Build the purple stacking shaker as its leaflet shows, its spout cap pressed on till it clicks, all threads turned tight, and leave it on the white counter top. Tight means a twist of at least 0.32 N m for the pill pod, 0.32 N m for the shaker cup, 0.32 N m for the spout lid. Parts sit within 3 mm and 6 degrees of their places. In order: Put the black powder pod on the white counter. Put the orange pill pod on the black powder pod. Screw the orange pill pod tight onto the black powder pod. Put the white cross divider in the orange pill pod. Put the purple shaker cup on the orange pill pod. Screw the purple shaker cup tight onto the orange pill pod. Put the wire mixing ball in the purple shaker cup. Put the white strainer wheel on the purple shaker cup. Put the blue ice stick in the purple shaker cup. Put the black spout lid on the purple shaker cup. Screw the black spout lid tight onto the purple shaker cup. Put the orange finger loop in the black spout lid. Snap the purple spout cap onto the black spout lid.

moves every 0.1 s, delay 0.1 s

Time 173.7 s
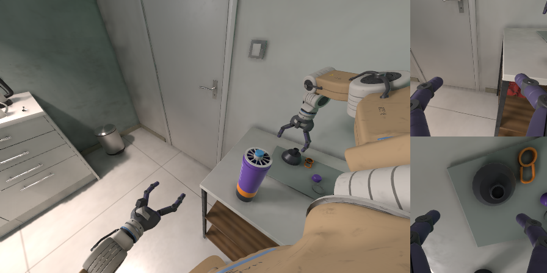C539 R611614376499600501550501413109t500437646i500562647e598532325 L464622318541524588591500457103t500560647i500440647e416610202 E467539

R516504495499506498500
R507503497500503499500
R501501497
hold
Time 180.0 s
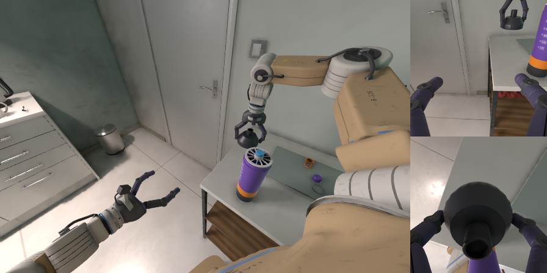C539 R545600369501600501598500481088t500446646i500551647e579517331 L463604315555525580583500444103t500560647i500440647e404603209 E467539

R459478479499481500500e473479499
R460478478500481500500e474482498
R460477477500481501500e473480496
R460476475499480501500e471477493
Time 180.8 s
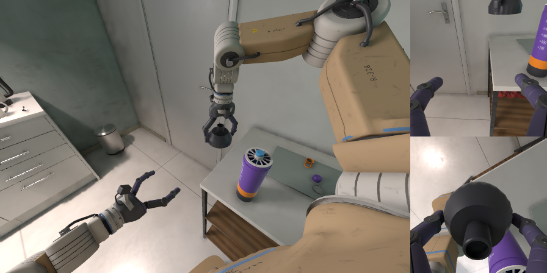C539 R509581350500600501591499542088t500446646i500551647e556499325 L463604315555525580583500444103t500560647i500440647e404604209 E467539

R463476472499476500500
R464476472499475500500e467480478
R463476472499474500500e468480474
R467478474500475501500e471486477
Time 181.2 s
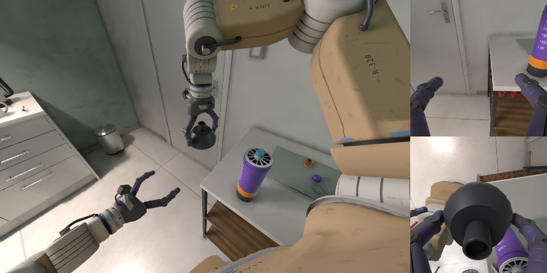C539 R493571338500600501569499572088t500446646i500551647e542491316 L463604315555525580583500444103t500560647i500440647e405604209 E467539

R470481477500476501500
R479486484499482500500
R486490490499487500500
R494495495500494501500
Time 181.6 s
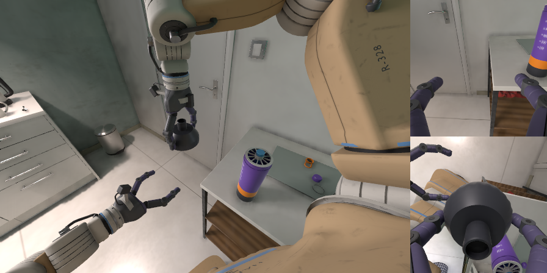C539 R481563330501600500543500590088t500446646i500551647e534487309 L463603315555525580583500444103t500560647i500440647e405603210 E467539

hold
hold
hold
hold
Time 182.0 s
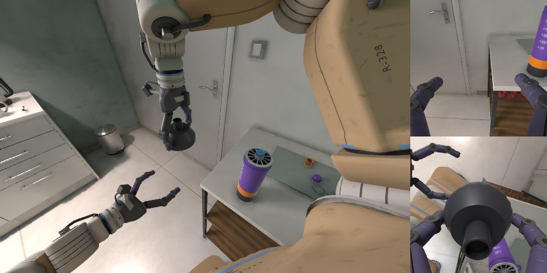C539 R480563329500600500540500592088t500446646i500551647e534487309 L463603315555525580583500444103t500560647i500440647e404603210 E467539

R502499499
R503500499
hold
R502499499
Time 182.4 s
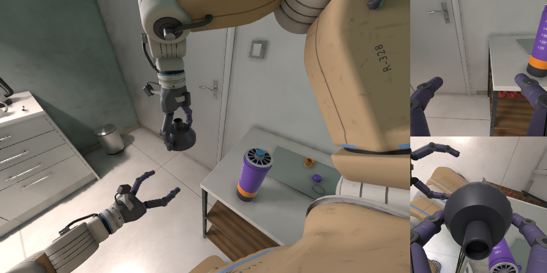C539 R480563329500600500540500592088t500446646i500551647e534487309 L463603315555525580583500444103t500560647i500440647e405603210 E467539

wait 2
B500500499
B501501493
B501503481
B502504469
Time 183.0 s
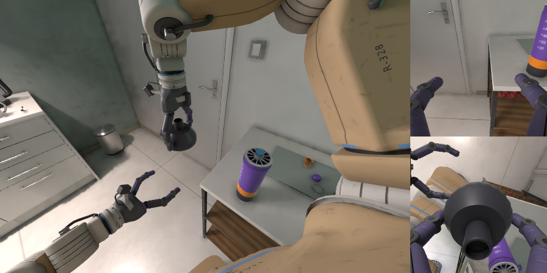C539 R480563330500600500540500592088t500446646i500551647e535487309 L463603315555525580583500444103t500560647i500440647e404603211 E467539

B503505458
B503506448
B503507440
B504508432
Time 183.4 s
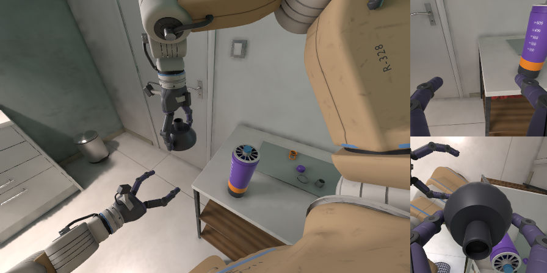C539 R480563330500600500540500592088t500446646i500551647e536487308 L463603315555525580583500444103t500560647i500440647e404603212 E467539

B505509428
B505509424
B504509425
B504509424
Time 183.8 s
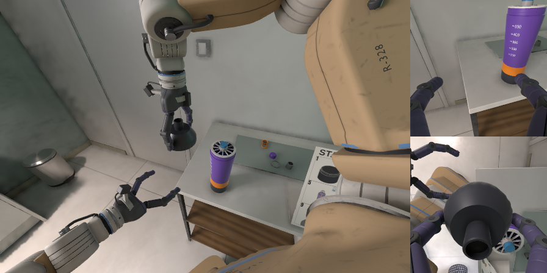C539 R480563330500600500540500592088t500446646i500551647e537487308 L463603315555525580583500444103t500560647i500440647e404603212 E467539

B505508429
B505508433
B504507440
B503506447
